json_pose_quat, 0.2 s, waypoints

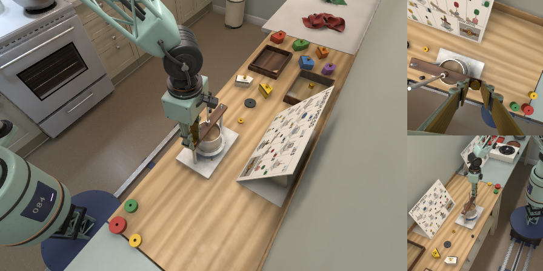R 704 201 1009, 0 0 -100, -33 -94 0, 37. Base. Camera 788 -196 1626, -6 55 -83, 100 6 -3
{"arm": {"position": [0.704, 0.201, 1.009], "rotation": [0.002, 0.986, -0.170, -0.001], "gripper": 0.037}, "base": [0.000, 0.000, 0.000]}

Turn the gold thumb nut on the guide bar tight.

{"arm": {"rotation": [0.002, 0.998, -0.057, -0.001]}}
